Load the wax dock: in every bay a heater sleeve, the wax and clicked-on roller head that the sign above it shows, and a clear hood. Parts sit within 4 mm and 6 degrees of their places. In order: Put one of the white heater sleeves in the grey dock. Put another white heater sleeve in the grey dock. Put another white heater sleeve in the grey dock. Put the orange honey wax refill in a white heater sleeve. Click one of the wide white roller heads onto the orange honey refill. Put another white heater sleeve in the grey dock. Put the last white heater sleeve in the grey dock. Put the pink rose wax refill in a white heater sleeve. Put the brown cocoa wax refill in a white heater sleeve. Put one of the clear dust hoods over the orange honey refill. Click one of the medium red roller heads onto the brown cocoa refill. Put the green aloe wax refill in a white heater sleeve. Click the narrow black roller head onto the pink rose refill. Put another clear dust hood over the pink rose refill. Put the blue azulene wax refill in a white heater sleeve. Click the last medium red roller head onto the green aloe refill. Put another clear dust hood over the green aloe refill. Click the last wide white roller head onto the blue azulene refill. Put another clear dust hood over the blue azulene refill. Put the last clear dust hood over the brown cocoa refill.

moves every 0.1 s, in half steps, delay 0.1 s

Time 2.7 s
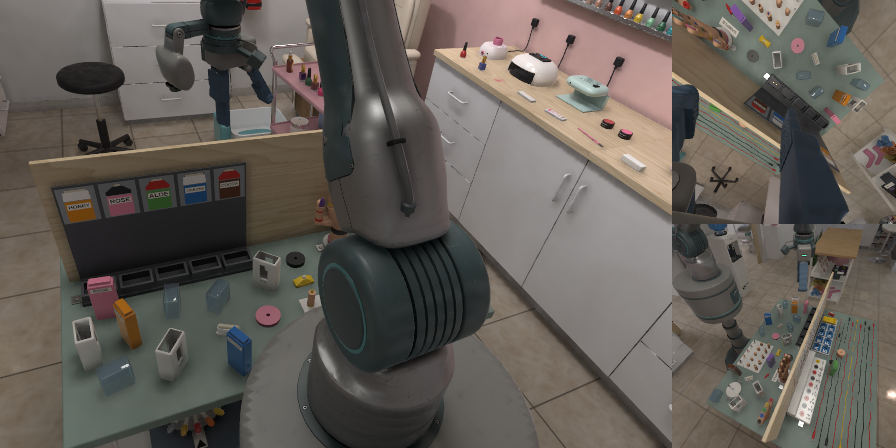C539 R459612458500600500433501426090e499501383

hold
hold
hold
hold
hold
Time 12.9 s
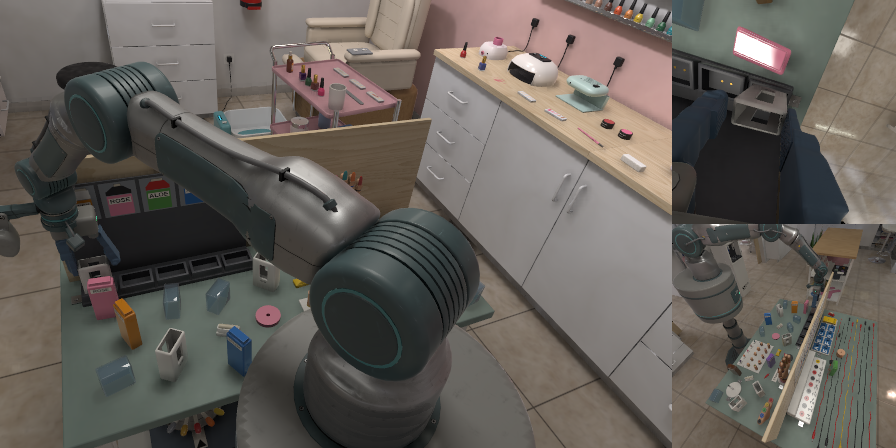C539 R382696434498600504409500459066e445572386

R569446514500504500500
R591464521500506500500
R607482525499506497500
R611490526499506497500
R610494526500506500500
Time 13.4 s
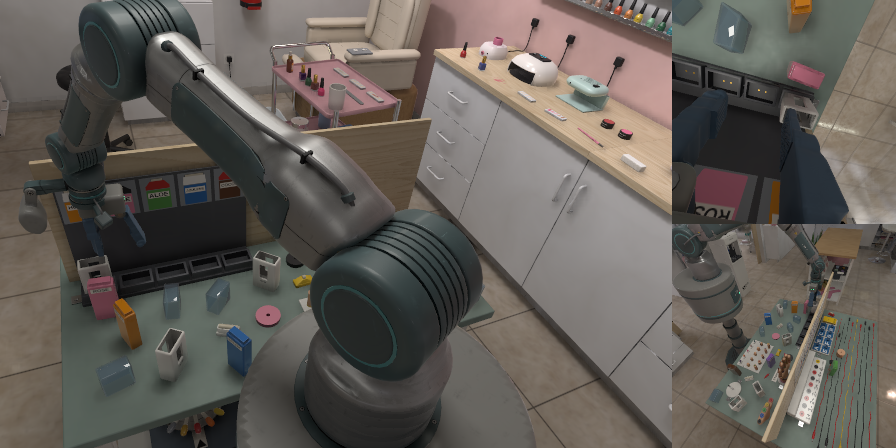C539 R400684438498600504408500462066e453552390

R611494525500506500500
R610494526
R608492526501504498500
R608492525501506498500
R610494525501506498500
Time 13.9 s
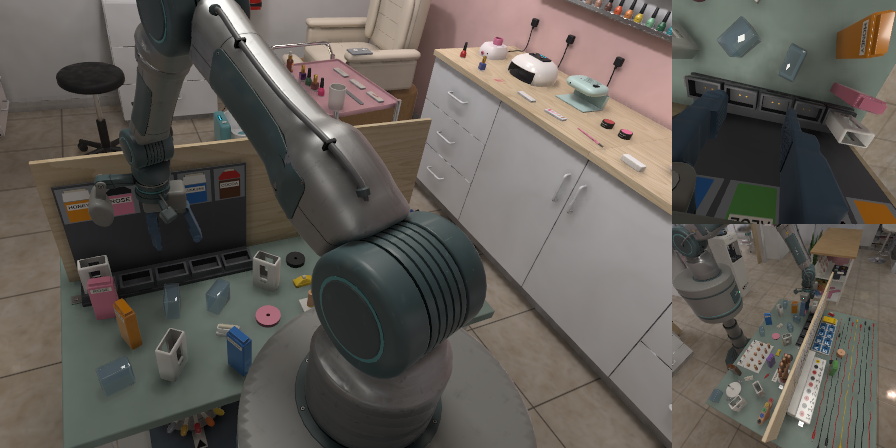C539 R429683446498600504406499466066e466542398

R610494524498506499500
R610496524498506499500
R608496525501506498507
R608496523501506498500
R608494524501506498500
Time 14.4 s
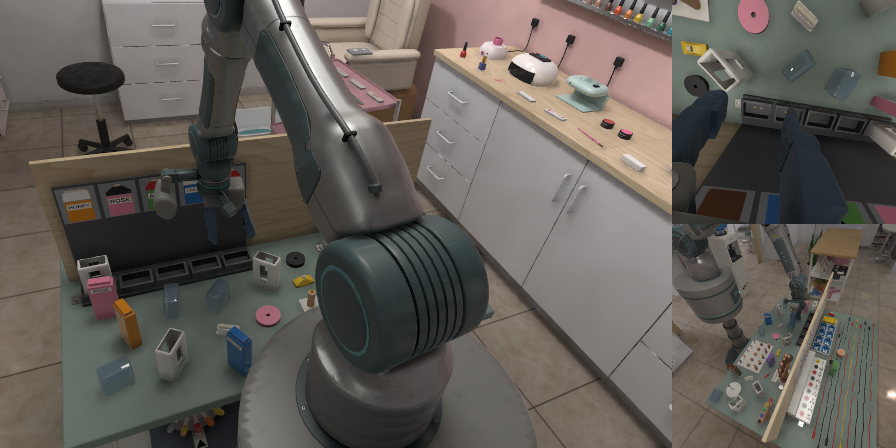C539 R457683453498600504404499471068e482537406

R608496523501506498500
R608496524501506498500
R607496525500506500500
R607494526500506500500
R607496524500506498500
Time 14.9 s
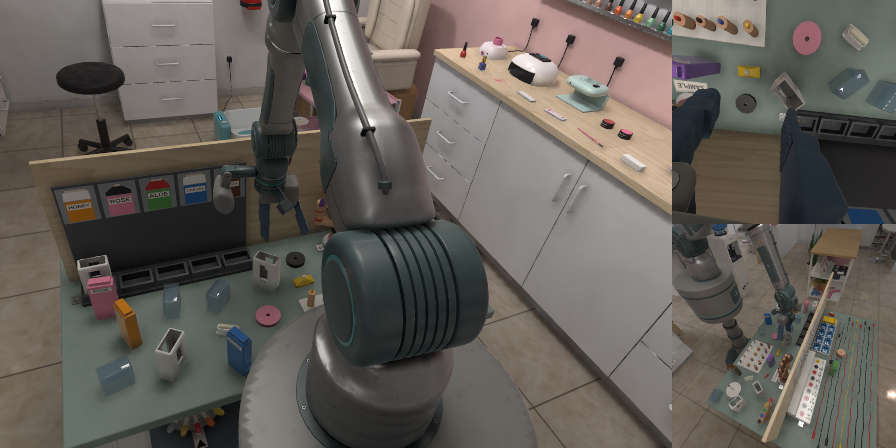C539 R486682460498600504403499476073e500534413

R608496523500506498500
R607496524500506498500
R607496525500506498500
R607496524500506498500
R607496525500506500500
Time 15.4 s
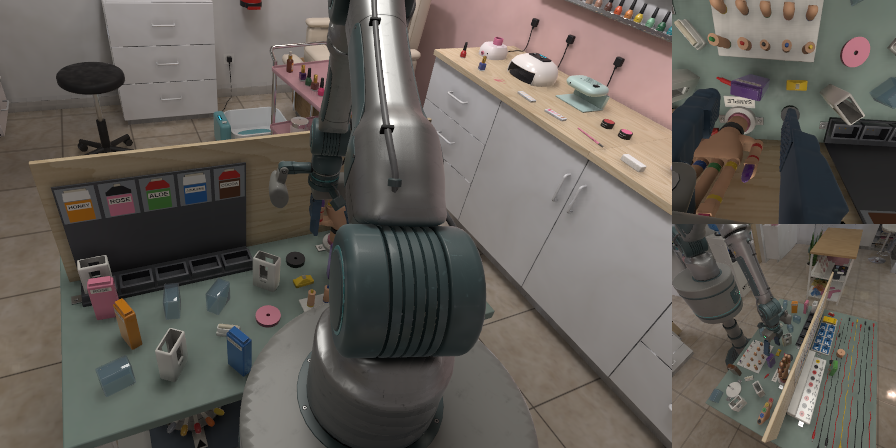C539 R514682467499600504402499481073e519535416

R607496525500506500500
R607498524500506498500
R607498525502506498500
R608498524502506498500
R608498525500506498500
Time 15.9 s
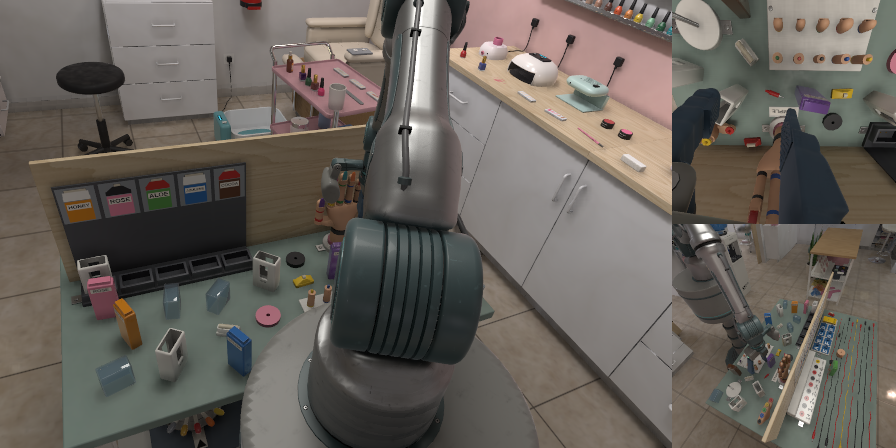C539 R543682474499600504401499486073e537539418

R608498524500504498500
R608498525500506500500
R606502524500506500500
R604508524502506498500
R585518519502504498500
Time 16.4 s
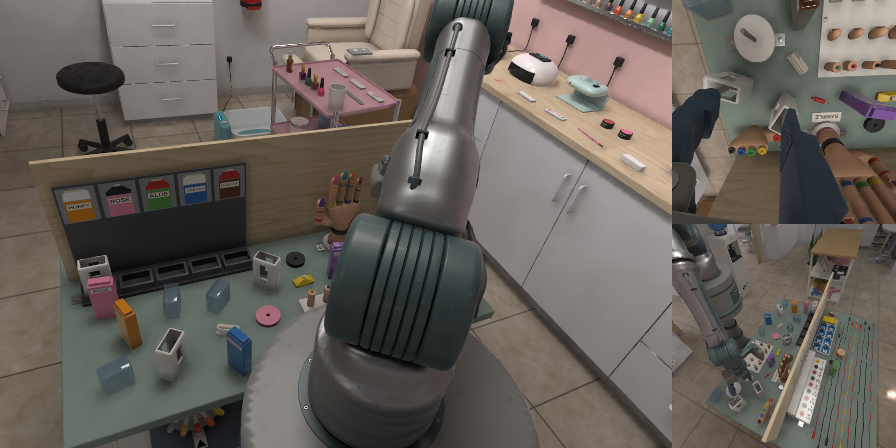C539 R571682481499600503400499491073e553547418

R555528512
R526526506
hold
hold
hold
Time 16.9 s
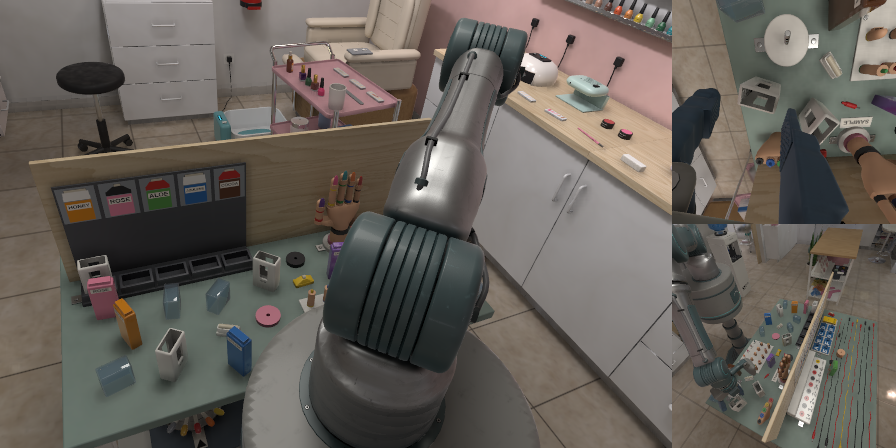C539 R584688485499600504400499493073e561556418

hold
hold
hold
R498496498
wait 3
R510526497
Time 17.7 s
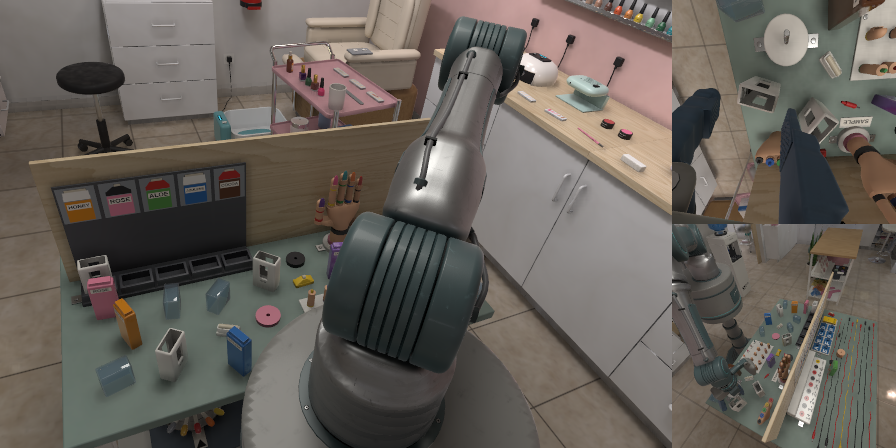C539 R584688485500600504400500493073e560556418

R518552495498502500500
R515562493
R506548498
R500532496
R502518498502500498482
